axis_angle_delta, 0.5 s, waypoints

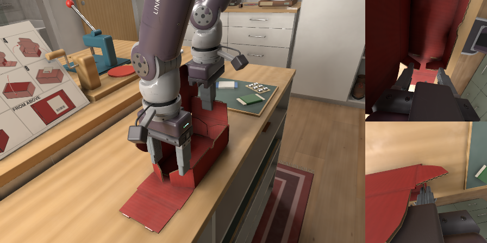R 454 -77 111, 1 -7 -100, -1 -100 7, 2. L 450 115 69, 1 -1 -100, -100 3 -1, 62. Base. Camera 206 411 407, 48 -70 -53, -85 -52 -7

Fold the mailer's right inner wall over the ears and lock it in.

right position: 0.0 -1.4 0.2; rotation: 0.99 -0.01 -0.10 5.2; gripper: 2.5
left position: 0.1 0.1 -0.9; rotation: 0.55 -0.83 0.05 0.6; gripper: 6.2
base: 0.1 0.0 0.0
